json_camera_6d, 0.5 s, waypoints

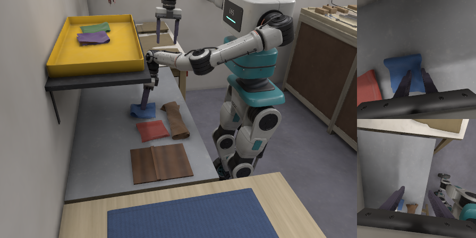R -64 -416 1499, -9 89 46, 97 -2 23, 80. L -177 -68 1411, -25 84 48, -10 -51 85, 33. Base. Camera 756, 1 -83 -56
{"right": {"position": [-0.064, -0.416, 1.499], "rotation": [-0.214, -0.464, 0.860, 0.973, -0.022, 0.230], "gripper": 0.080}, "left": {"position": [-0.177, -0.068, 1.411], "rotation": [-0.963, -0.167, -0.213, -0.100, -0.512, 0.853], "gripper": 0.033}, "base": [0.000, 0.000, 0.000]}

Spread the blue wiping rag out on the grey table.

{"right": {"position": [-0.064, -0.416, 1.499], "rotation": [-0.214, -0.464, 0.860, 0.973, -0.022, 0.230], "gripper": 0.080}, "left": {"position": [-0.176, -0.063, 1.405], "rotation": [-0.962, -0.167, -0.218, -0.108, -0.499, 0.860], "gripper": 0.023}, "base": [0.000, 0.000, 0.000]}
